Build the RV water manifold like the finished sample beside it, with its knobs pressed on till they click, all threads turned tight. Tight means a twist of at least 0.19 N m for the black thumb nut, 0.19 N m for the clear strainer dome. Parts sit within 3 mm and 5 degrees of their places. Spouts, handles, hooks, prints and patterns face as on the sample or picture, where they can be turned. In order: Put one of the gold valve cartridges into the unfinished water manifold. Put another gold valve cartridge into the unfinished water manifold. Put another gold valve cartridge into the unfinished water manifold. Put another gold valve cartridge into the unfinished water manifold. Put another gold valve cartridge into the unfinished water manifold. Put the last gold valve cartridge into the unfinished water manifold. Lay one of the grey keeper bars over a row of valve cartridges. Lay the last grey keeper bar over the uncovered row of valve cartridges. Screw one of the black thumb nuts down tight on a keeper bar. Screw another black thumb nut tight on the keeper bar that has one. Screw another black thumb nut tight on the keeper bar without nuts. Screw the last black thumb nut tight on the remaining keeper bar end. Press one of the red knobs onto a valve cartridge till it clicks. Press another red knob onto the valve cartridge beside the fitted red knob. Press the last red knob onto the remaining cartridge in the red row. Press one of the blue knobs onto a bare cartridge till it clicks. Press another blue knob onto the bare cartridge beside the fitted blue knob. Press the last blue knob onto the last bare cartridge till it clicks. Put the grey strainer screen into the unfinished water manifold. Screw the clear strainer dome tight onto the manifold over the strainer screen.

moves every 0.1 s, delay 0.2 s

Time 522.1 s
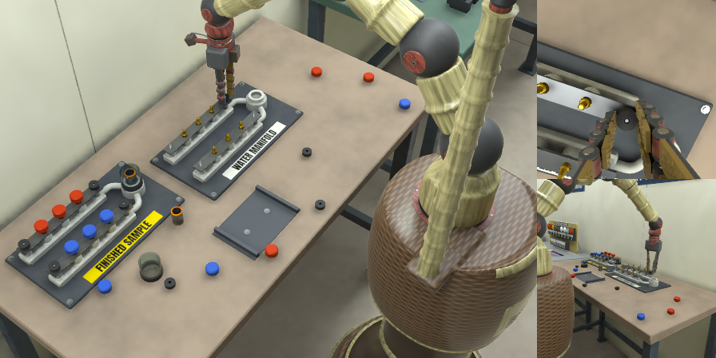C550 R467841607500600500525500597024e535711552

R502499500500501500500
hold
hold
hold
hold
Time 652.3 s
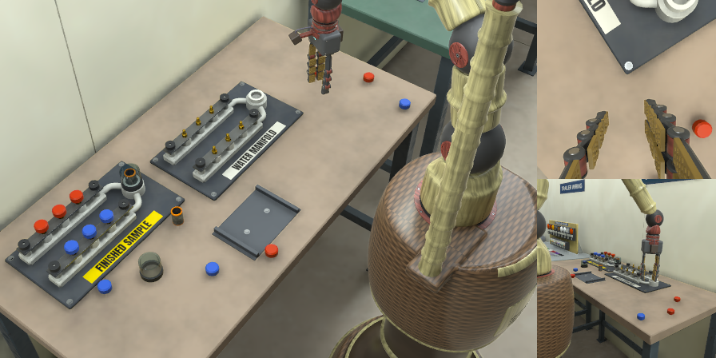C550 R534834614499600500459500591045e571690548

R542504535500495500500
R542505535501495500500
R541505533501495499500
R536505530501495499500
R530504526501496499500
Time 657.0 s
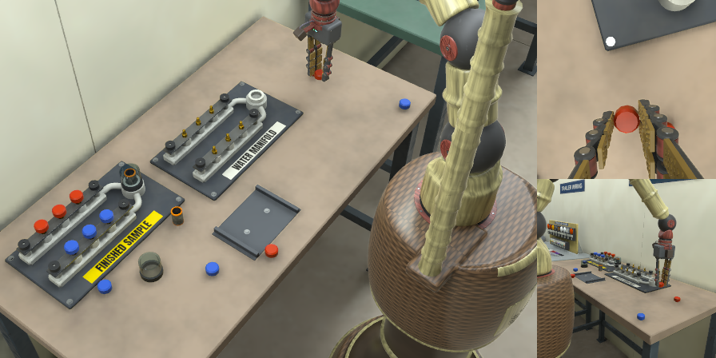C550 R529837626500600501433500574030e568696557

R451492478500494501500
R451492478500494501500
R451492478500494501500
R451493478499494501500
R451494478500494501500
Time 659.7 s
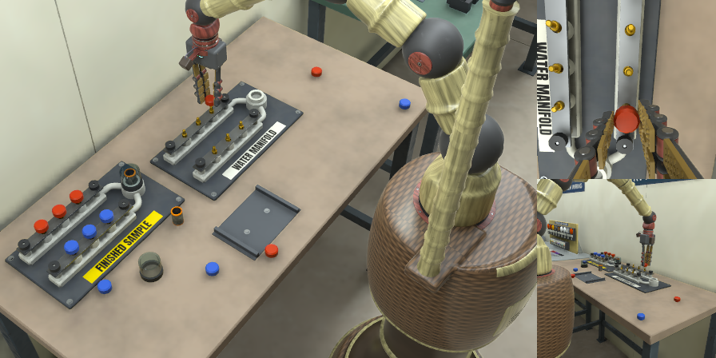C550 R458833596500600500415500552030e534708545

R502507500
R502506500
R502503500
hold
hold
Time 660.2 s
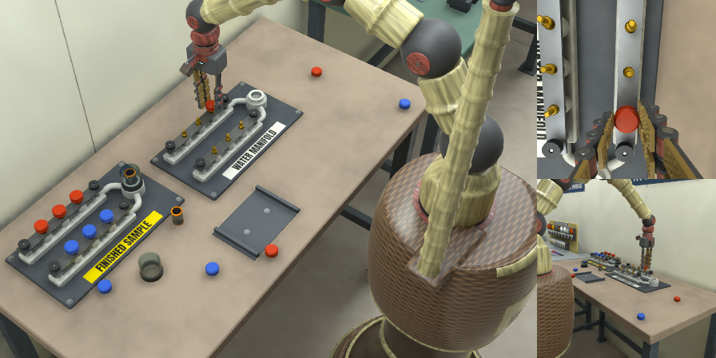C550 R458838596500600500415500552030e532710545

R501501500500500500510
hold
hold
hold
hold
hold
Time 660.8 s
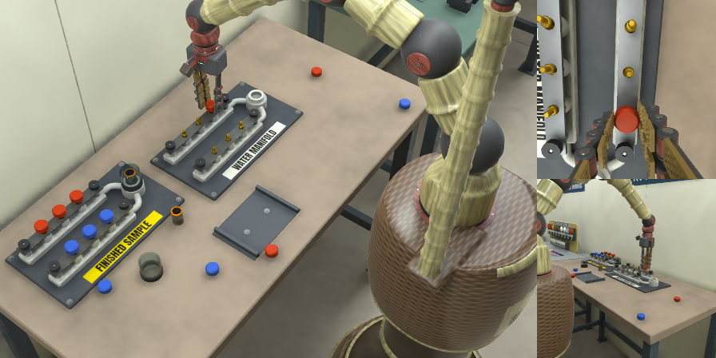C550 R458838596500600501415500552031e532710546

R502497499
hold
R502495500
R502491501
R501487501
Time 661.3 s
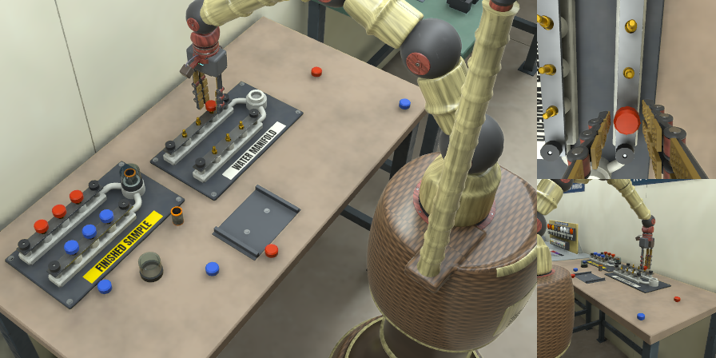C550 R458838595500600501415500552040e532710545

R501487500
R501490500
R502494500
hold
R502498500500500500472
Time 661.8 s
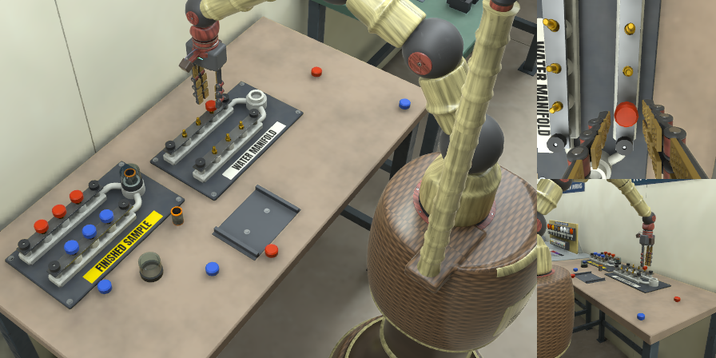C550 R458834596500600501415500552040e533708545

hold
hold
hold
hold
hold
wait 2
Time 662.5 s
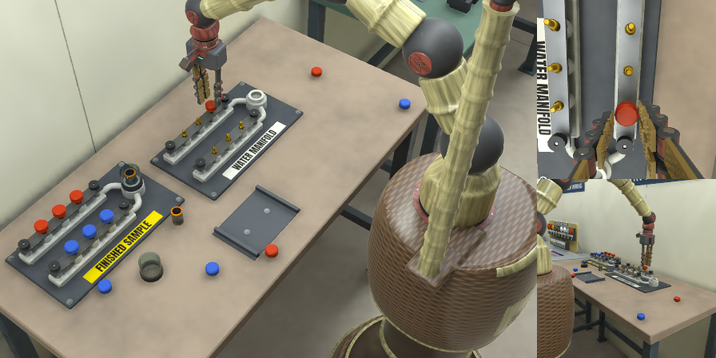C550 R458834596500600501415500552027e533708545

hold
hold
R501499500
R501502500
R501504500
R502503500
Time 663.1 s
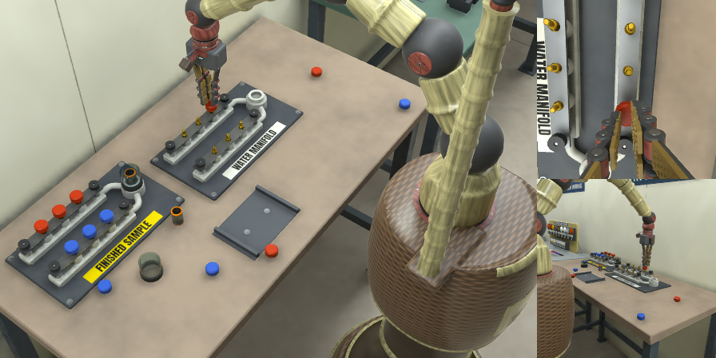C550 R458834596500600501415500552012e533708545

hold
hold
R502507500
R502512499
R503517499
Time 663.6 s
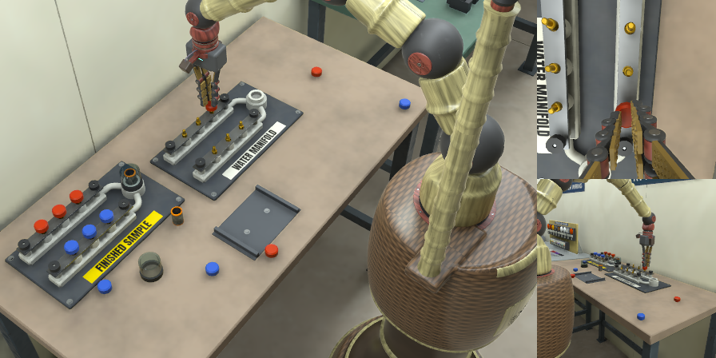C550 R458835596500600501415500552012e533708545

R503521499
R503521499
hold
hold
R502510500
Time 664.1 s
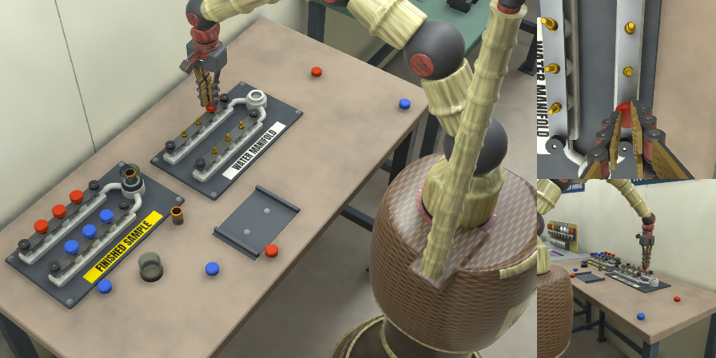C550 R458835596500600501415499552012e532710546

R502500500
R503493501
R505486502500499501533
R516481508500498501500
R527482515500496501500
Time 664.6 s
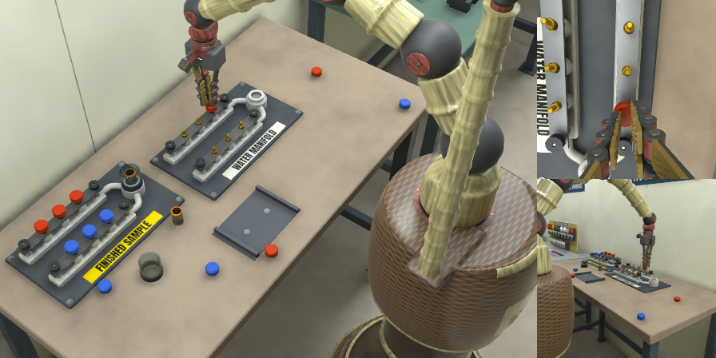C550 R458834596501600500415501552012e532709545

R537488524500495501500
R542495530500493500500
R545500533500492500500
R546501534500492500500
R546503533500493500500
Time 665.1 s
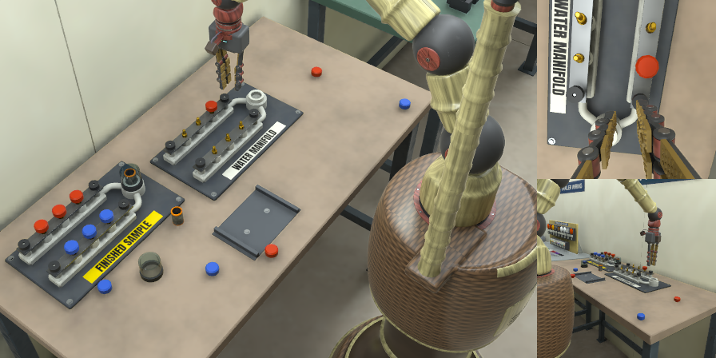C550 R474829607499600500410499544030e542703548

R546503533501493500500
R547505532501493499500
R547506533500493499500
R545507533500492499500
R545508533500492500500
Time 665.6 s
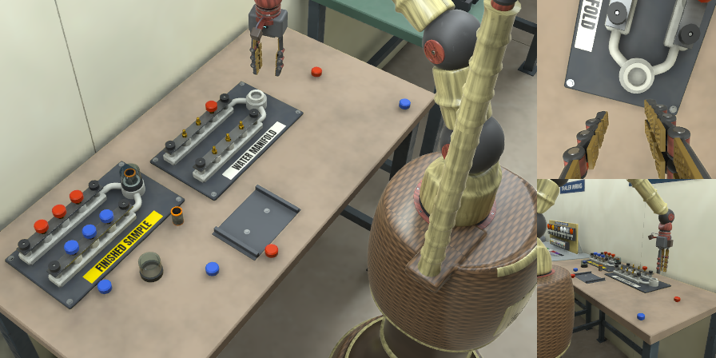C550 R499831625499600500405499531045e553701556

R545509532501493500500
R544509532501493500500
R540509528501493499500
R534509523501495499500
R524508516501496499500
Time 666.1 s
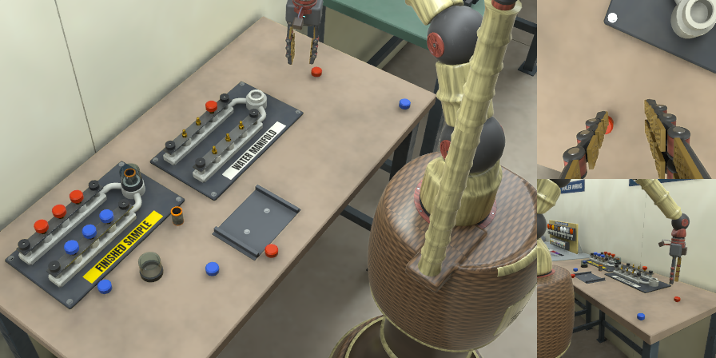C550 R522836642499600500402499518045e563704566

R514505510
R506503504
R502500500
hold
hold
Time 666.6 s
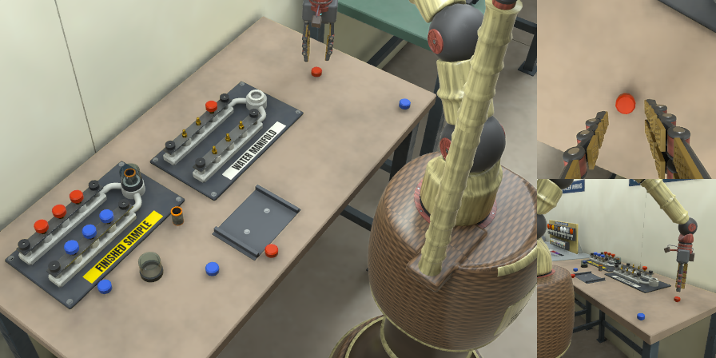C550 R532841649500600500401500513045e568707572

hold
hold
R499498497
hold
hold
hold
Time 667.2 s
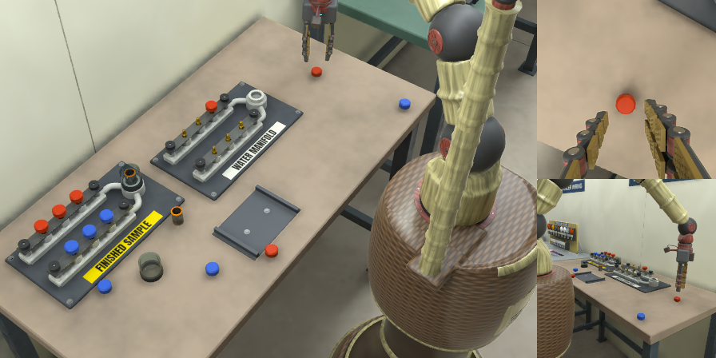C550 R531840649500600500401500513045e568707572

R501506498
R501515498
R501523498
R500525499500500500460
R500522498500500500460
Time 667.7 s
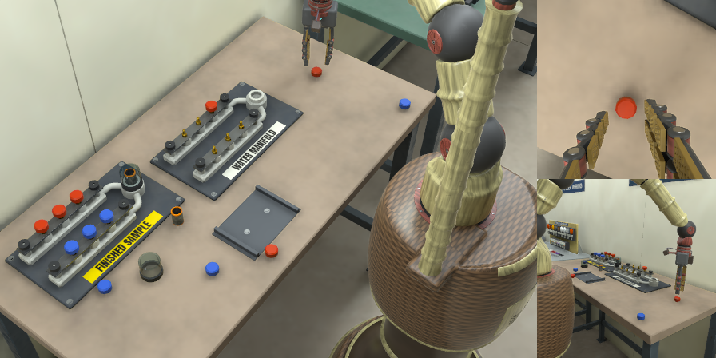C550 R532845649500600500401500513045e567709573

R500514498500500501460
R500505498
R501501498501500500460
R501498499501500500462
hold
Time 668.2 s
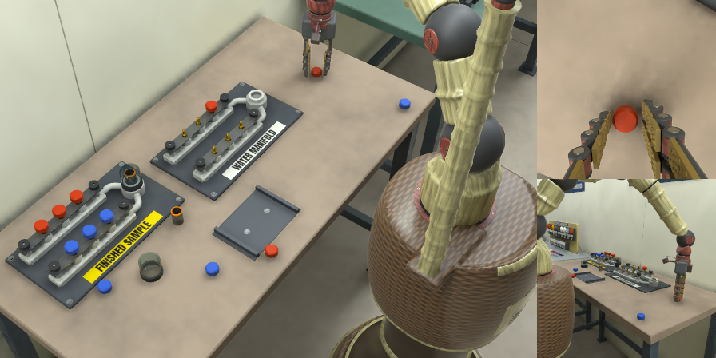C550 R531854648499600500401499513034e566714576

R500498499
hold
hold
R500491498
R498483497500499500500
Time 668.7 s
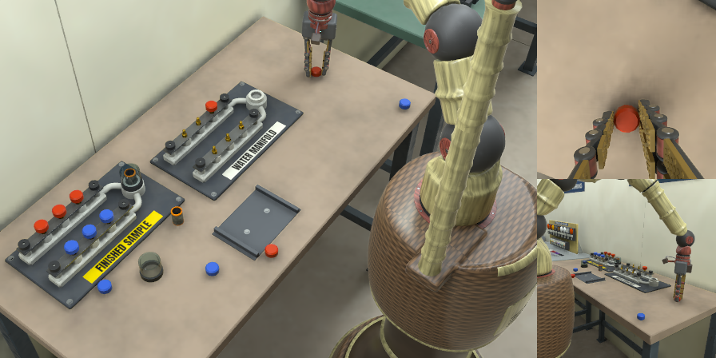C550 R532854649499600500401499513030e566714576

R490476491500498500500
R482474483500497499500
R471474475500495499500
R464477470499494500500
R461480467499494500500
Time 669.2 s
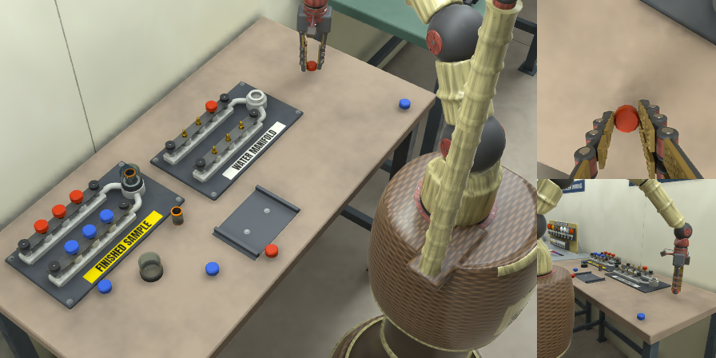C550 R526845644500600501400500510030e565709571

R460482467500494500500
R460484466500493501500
R460485466499493501500
R460487466499493500500
R459488466499494500500
